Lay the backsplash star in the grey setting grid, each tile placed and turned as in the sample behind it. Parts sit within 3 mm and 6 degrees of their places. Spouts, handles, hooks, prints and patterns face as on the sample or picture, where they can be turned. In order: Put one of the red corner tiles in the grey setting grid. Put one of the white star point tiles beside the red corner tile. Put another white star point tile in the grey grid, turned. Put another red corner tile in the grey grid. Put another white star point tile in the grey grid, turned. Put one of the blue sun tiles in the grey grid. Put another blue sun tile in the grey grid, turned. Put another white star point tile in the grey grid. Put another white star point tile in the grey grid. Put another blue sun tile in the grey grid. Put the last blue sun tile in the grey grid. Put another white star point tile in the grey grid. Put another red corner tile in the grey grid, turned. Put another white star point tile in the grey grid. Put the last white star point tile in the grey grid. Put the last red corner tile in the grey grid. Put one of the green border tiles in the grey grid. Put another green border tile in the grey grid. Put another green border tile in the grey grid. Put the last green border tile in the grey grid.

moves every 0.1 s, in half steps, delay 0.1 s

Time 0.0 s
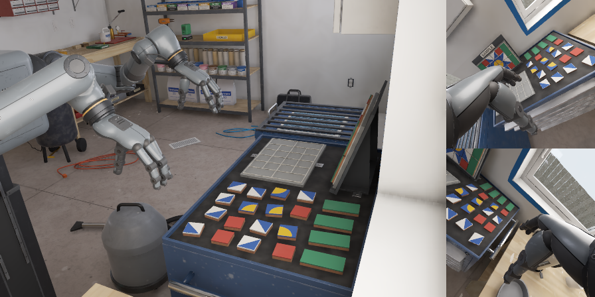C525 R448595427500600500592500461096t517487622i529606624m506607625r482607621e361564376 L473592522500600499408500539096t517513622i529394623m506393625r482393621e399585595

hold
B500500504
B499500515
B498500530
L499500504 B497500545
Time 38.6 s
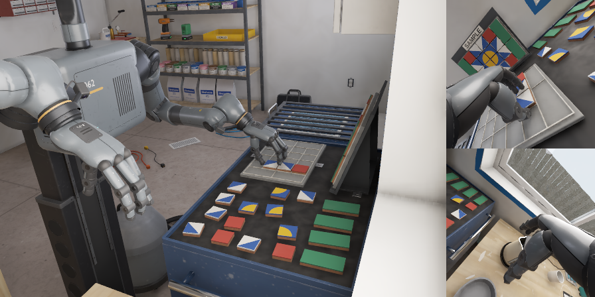C525 R447582384500600500589500455096t517487622i529606623m506607625r482607621e340518408 L526642523523597493414524545049t517485623i527419625m506419625r487458558e427615596

Lt501508500r500501506
L500500502
L500492502t501507500r500501504
L497482490t500505500
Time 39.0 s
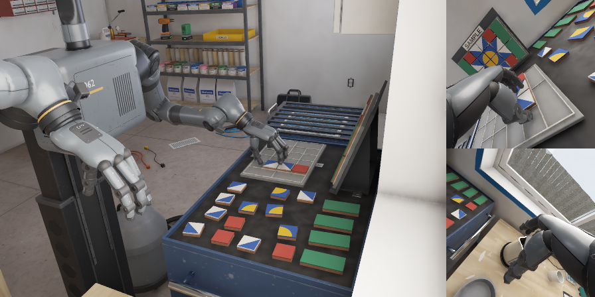C525 R447582384500600500589500455096t517487622i529606623m506607625r482607621e340518408 L526641523523597493414524545057t517492623i527418624m506418624r487459565e427615596

L488472471500500502500t499498500r500501502
L478474449501498504500t499495500
L469484426503496506500t500494500r500500501
L463494412503494508500t500496500
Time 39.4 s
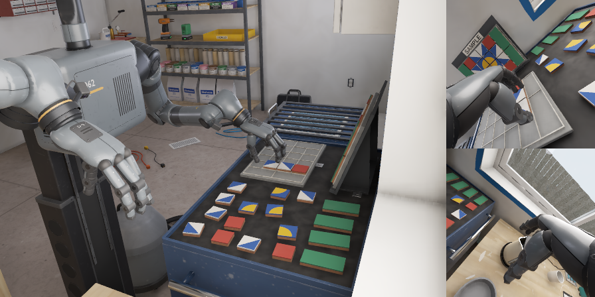C525 R447582385500600500589500455096t517487622i529606623m506607625r482607621e340518408 L523636515521598493413522544057t517491623i527418624m506418624r487460567e431617593

L462500408501494508500
L463502410501494508500
L463502412501496508500
L463502412501496508500
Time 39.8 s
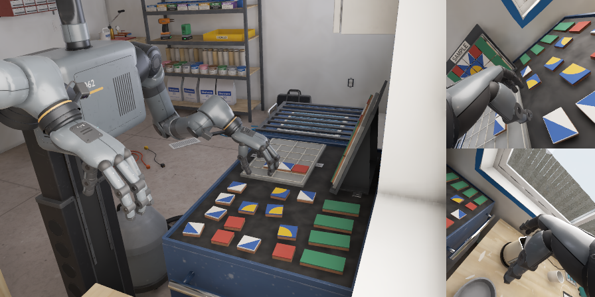C525 R447582384500600500589500455096t517487622i529606623m506607625r482607621e340518408 L514636495516599496410516540054t517489623i527418624m506418624r487460567e438625579

L461502411501496508500
L460502409501496510500
L463500410501494510500e525510420
L463502410501494508500e525504424
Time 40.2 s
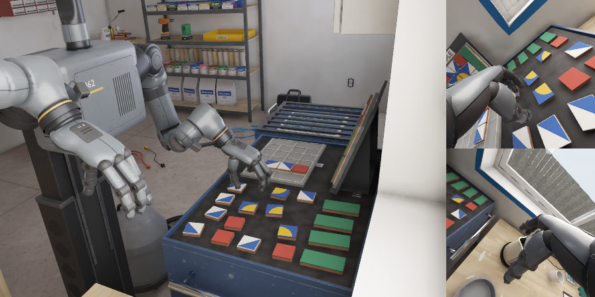C525 R447582384500600500589500455096t517487622i529606623m506607625r482607621e340518408 L505637475509600498408509537054t517489623i527418624m506418624r487460567e444630562

L463504410501496508500e543496433
L466504418499496508500e559488449
L472506431499496506500e561482459
L478512449501498506500e546484471
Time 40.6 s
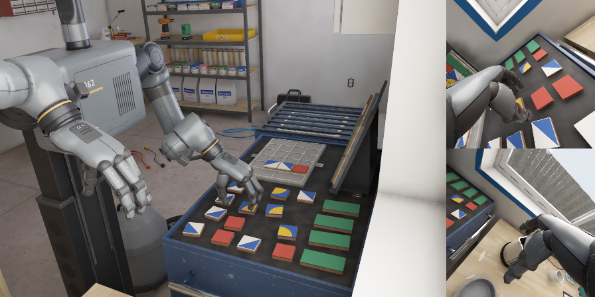C525 R447582384500600500589500455096t517487622i529606623m506607625r482607621e340518408 L497637457504600499406504533054t517489623i527418624m506418624r487460567e453629547

L485514470e528490484
L492510485498500502500e511496494
Le504498499
hold
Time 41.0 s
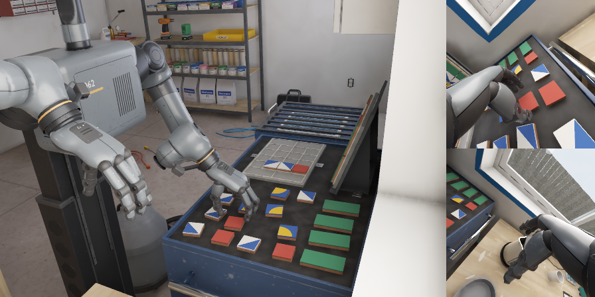C525 R447582384500600500589500455096t517487622i529606623m506607625r482607621e340518408 L495640450502600500405502533054t517489623i527418624m506418624r487460567e460627542

hold
hold
L500516500
L500528502
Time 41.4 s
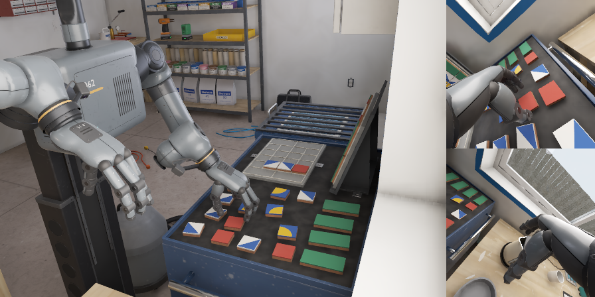C525 R447582384500600500589500455096t517487622i529606623m506607625r482607621e340518408 L495640450501600499406502533054t517489623i527418624m506418624r487460567e460627542

L498528502
L500520500
L500510500
hold
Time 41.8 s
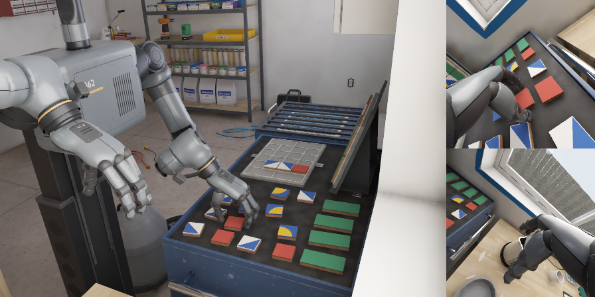C525 R447582385500600500589500455096t517487622i529606623m506607625r482607621e340518408 L495646451501600499406502533054t517489623i527418624m506418624r487460567e459627544

hold
Lt500497500i500503500m500502500
Lt500492500i499509500m500508500
Lt500488500i499512500m500512500
Lt500489500i499511500m500512500
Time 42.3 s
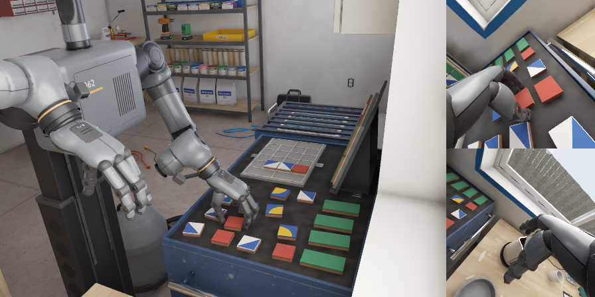C525 R447582384500600500589500455096t517487622i529606623m506607625r482607621e340518408 L494646451501600499406502533044t517484623i526423624m506423624r487460567e459627544

Lt500499500i500499500m500499500r500500499
Lt501494499i500500499m500499499r500500497
Lt501491498
L500490502t501490499i500505500m500504499r500500497
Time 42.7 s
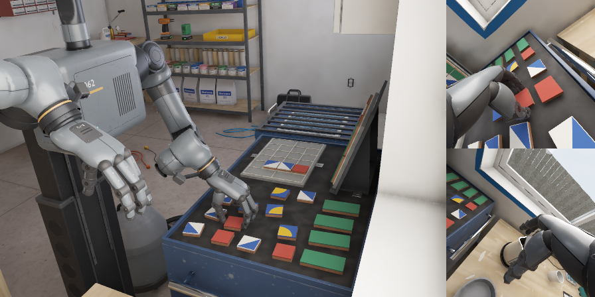C525 R447582384500600500589500455096t517487622i529606623m506607625r482607621e340518408 L494646451501600499406502533041t517482624i526425624m506424624r487460565e459627544

L500476502t500493499m500506499r500500497
L503460508500500498500r500500497
L511454519501502496500m500505499r500500497
L527460547501504494500t501492499m500504499r500500497
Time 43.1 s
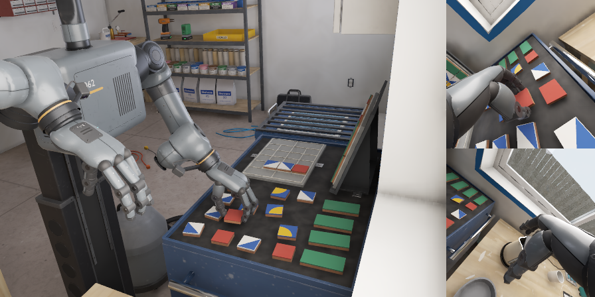C525 R447582384500600500589500455096t517487622i529606623m506607625r482607621e340518408 L495640452502600499406503533040t517482623i526425625m506425624r487460562e460627544

L543470575499504492500e514494567
L550484590499504492500i500504499r500499497e507490588
L550494594501504492500e498486593
L546500592501504492500
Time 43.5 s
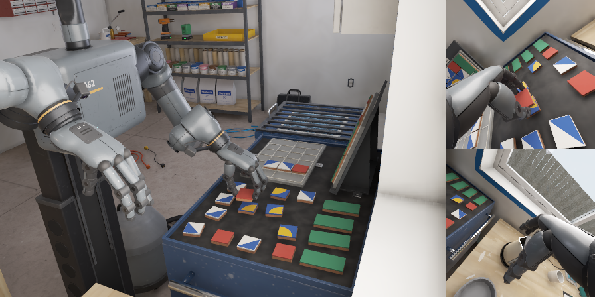C525 R447582384500600500589500455096t517487622i529606623m506607625r482607621e340518408 L504634468508600499407508536040t517482624i526426625m506425624r487459558e462626556

L540500593501504490500r500499499
L532502596501506490500
L525502601501506492500
L517502605499504492500
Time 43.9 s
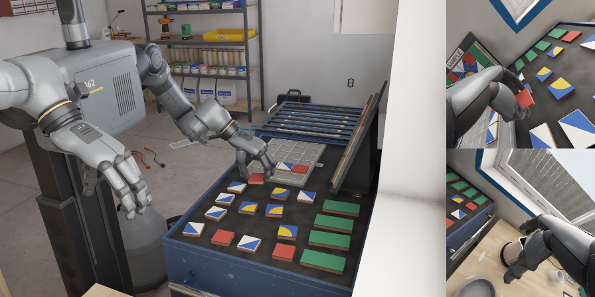C525 R447582384500600500589500455096t517487622i529606623m506607625r482607621e340518408 L513635489515599498409514540040t517482624i526425625m506425624r487458557e457621578

L511502603499504490500e438444602
L505504604501504490500
L503504601501504492500
L501506589499504494500
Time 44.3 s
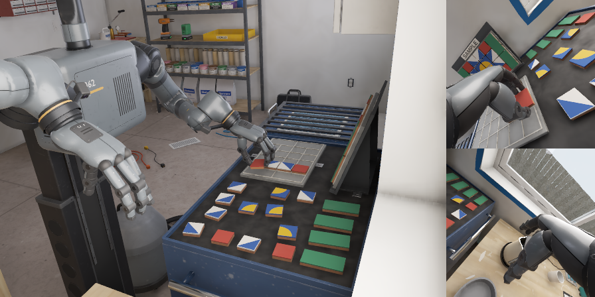C525 R447582385500600500589500455096t517487622i529606623m506607625r482607621e340518408 L515635513521598497412521543040t517482624i526425625m506425624r487458557e443609601

L503508574499504494500
L504512552501502494500
L503512532
L500508516
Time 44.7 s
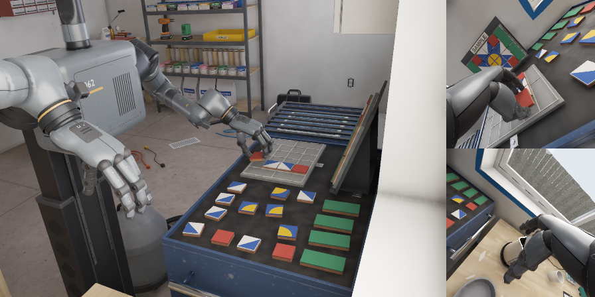C525 R447582385500600500589500455096t517487622i529606623m506607625r482607621e340518408 L516637527525597496414525545040t517482624i526426625m506425624r487458557e428598611

hold
hold
hold
L500510500498500500500
L498520500494500499500
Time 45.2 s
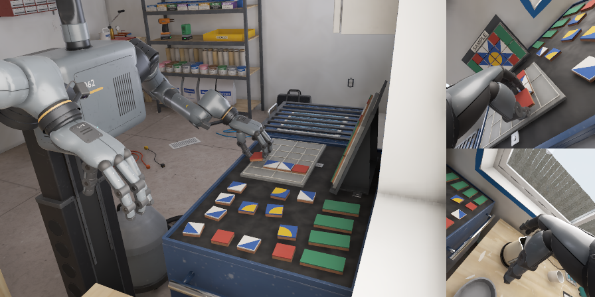C525 R447582384500600500589500455096t517487622i529606623m506607625r482607621e340518408 L516638528525597496414524544040t517482624i526426625m506425624r487458557e426597611

L498520500
L498514500
L498506498
L498502498
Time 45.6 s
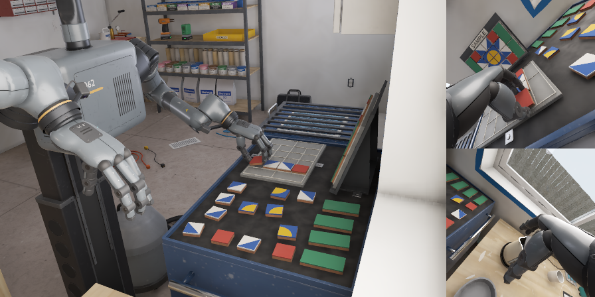C525 R447582385500600500589500455096t517487622i529606623m506607625r482607621e340518408 L516642528526596493414526544040t517482624i526426625m506425624r487458557e423598610

L496502499
hold
hold
hold
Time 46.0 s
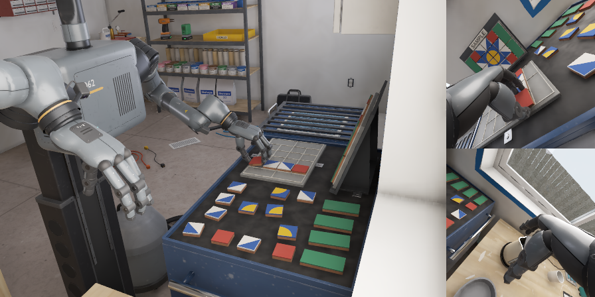C525 R447582384500600500589500455096t517487622i529606623m506607625r482607621e340518408 L515642528526596493414526544040t516482623i526425625m506425624r487458557e423599610

hold
Lt501496500i500502500m500502500
Lt500499500i500501500m500501500
Lt500501500i500499500m500499500
Lt500502500i500498500m500498500
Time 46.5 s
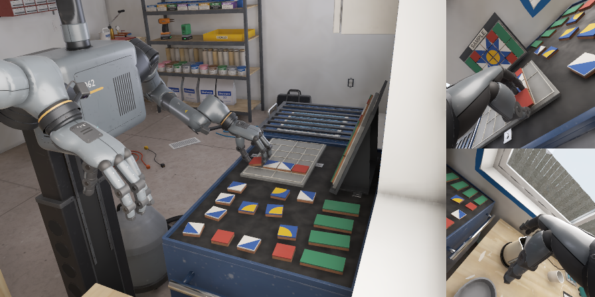C525 R447582385500600500589500455096t517487622i529606623m506607625r482607621e340518408 L515642528526596493414526544041t516482624i526425625m506424625r487458557e423599610

Lt500502500i500497500m500498500
Lt500503500i500497500m500497500
Lt500505500i500495500m500495500r500501504
L500500502r500502506
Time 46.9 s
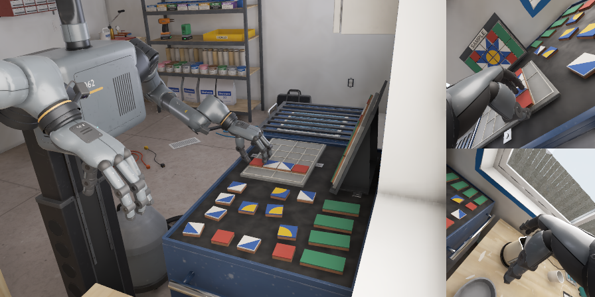C525 R447582384500600500589500455096t517487622i529606623m506607625r482607621e340518408 L515642528526596493414526544047t516485624i526422625m506421625r487458557e423599610

Lr500502506
Lr500501506
L500494500
L500486500
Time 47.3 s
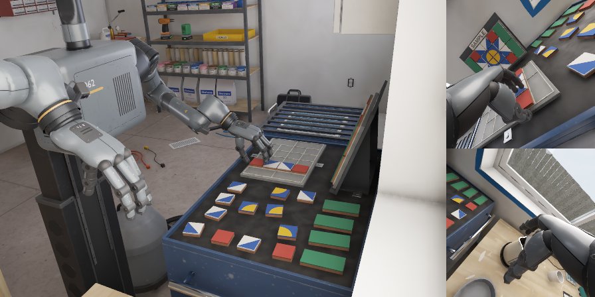C525 R447582385500600500589500455096t517487622i529606623m506607625r482607621e340518408 L515642528526596493414526544054t516488624i527418625m506418625r487460565e422599610

L500478488500500502500e521492507
L499470466501502504500r500500501e558486512
L497474438501504506500e598484508
L497486413501504508500e611512482
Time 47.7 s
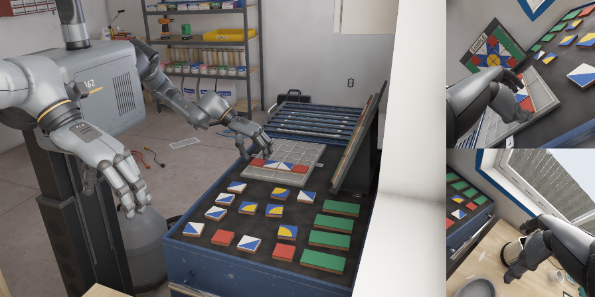C525 R447582385500600500589500455096t517487622i529606623m506607625r482607621e340518408 L515637523524597493414524545054t516489624i527418625m506418625r487460566e429597611

L490494402503502510500
L473500399503504510500
L457500403501504510500
L448500409501504510500
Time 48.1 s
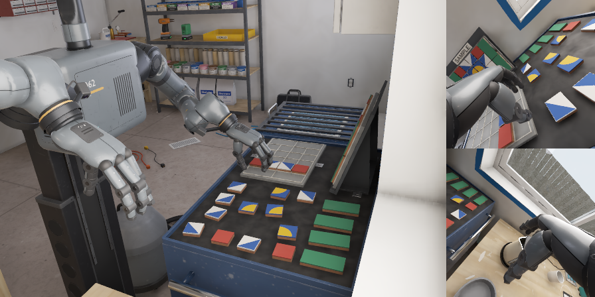C525 R448582384500600500589500455096t517487622i529606623m506607625r482607621e340518408 L510636501517598495414517547054t516489624i527418625m506418625r487460567e450605602

L441502414501504510500
L439504416502504512500e533544420
L437504418502506512500
L437504418503506510500
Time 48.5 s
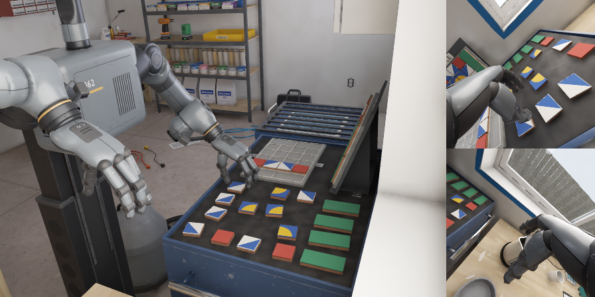C525 R447582385500600500589500455096t517487622i529606623m506607625r482607621e340517408 L497636482509600497414510550054t516489624i527418625m506418625r487460567e458617585

L440506424503504510500
L448508433501502508500
L461512451501502506500
L478514471501502506500
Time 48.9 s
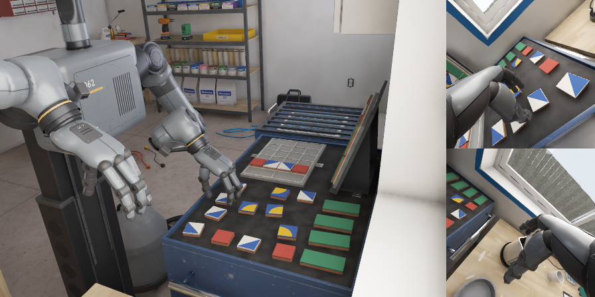C525 R447582384500600500589500455096t517487622i529606623m506607625r482607621e340517408 L485638466503600499415503553054t516489624i527418625m506418625r487460567e461624566

L490512487
hold
L500502500
hold
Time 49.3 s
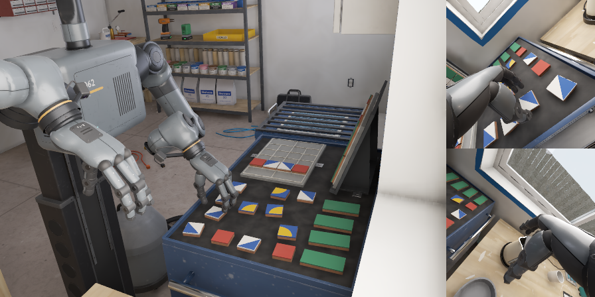C525 R447582385500600500589500455096t517487622i529606623m506607625r482607621e340517408 L482640464501600499415501553054t516489624i527418625m506418625r487460567e460625562

hold
L500514500
L498528502
L498526502e502498512
L500518502
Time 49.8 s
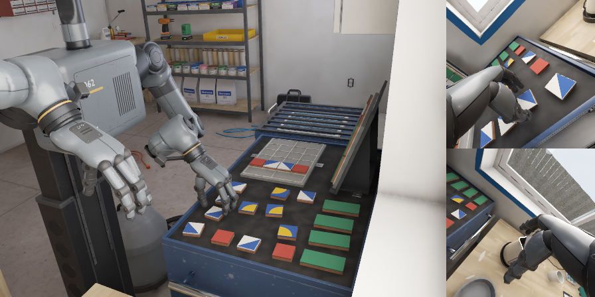C525 R447582384500600500589500455096t517487622i529606623m506607625r482607621e340517408 L482643464501600499415501553054t516489624i527418625m506418625r487460567e459625563

L502510500
hold
hold
hold
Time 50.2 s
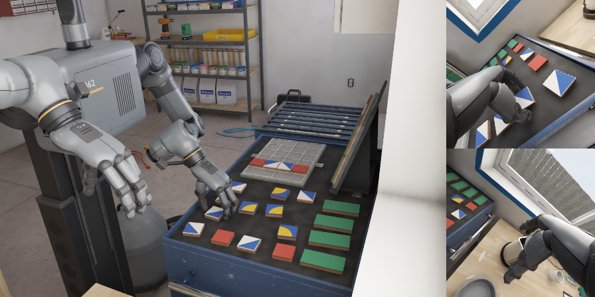C525 R447582384500600500589500455096t517487622i529606623m506607625r482607621e340518408 L482646464501600499415501553054t516489624i527418625m506418625r487460567e460625564

Lt501494500i499505500m500506500
Lt501489500i499511500m500511500
Lt500488500i499512500m500512500
Lt500499500i500501500m500501500
Lt500496499i500500499m500500499r500500499
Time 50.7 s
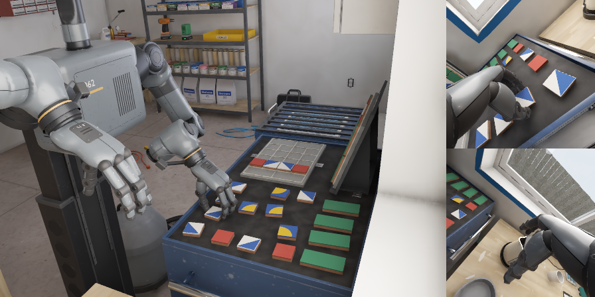C525 R447582384500600500589500455096t517487622i529606623m506607625r482607621e340518408 L482646464501600499415501553040t517483624i526426625m506426625r487460567e460625564

Lt501491498i500502499m500502498r500500497
L500494500t501492499
L500482500500502500500t501492499i500505500m500505499r500500497
L503468504500506500500r500500497
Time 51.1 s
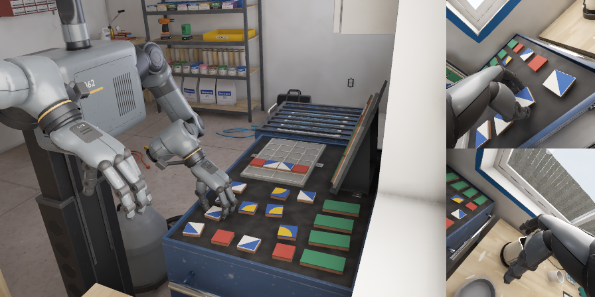C525 R447582384500600500589500455096t517487622i529606623m506607625r482607621e340518408 L482645464501600499415501553040t517481623i526425625m506425624r487460564e460625564

L509458509498514498500m500505499r500500497
L525458521498524498500r500500497
L544468538496532499500
L558480550493536497500r500500497
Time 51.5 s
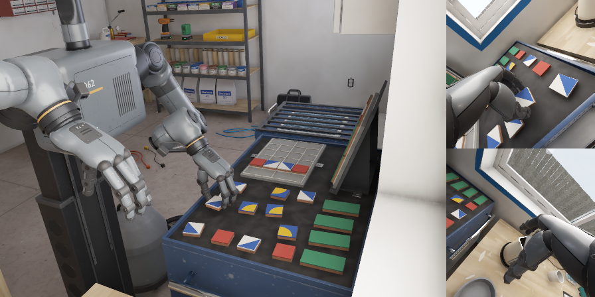C525 R447582384500600500589500455096t517487622i529606623m506607625r482607621e340518408 L485637466502600498422503562040t517482623i526425625m506425624r487460561e463623567

L562490554493536497500
L563498555496536499500
L564500553496536499500r500499499
L564500551494536499500e515424573
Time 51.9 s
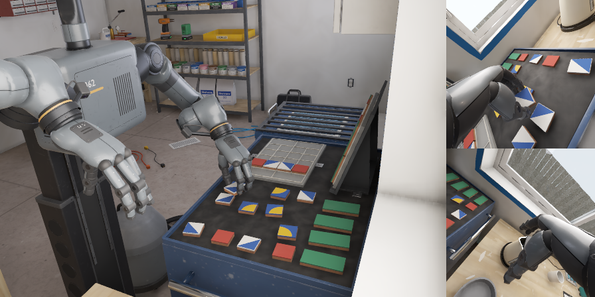C525 R447582385500600500589500455096t517487622i529606623m506607625r482607621e340518408 L498635477502600493442507581040t517482623i526425625m506425624r487460558e466611586

L562502554494536499500e517418562
L562502554494536499500t500492499r500499499
L564502553494536501500
L564500553494534503500
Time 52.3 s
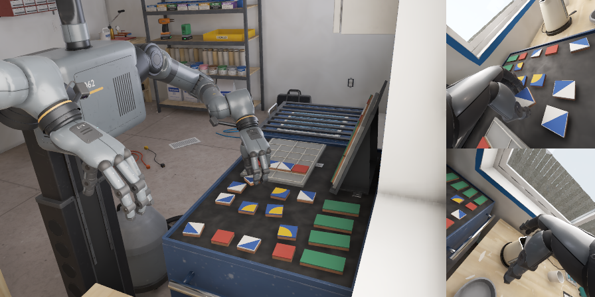C525 R447582385500600500589500455096t517487622i529606623m506607625r482607621e340518408 L512635489501599488466511593040t517482623i526425625m506425624r487459557e469594600

L564500553494534503500
L564502553494536501500
L564502553494536503500
L562500552494538503500
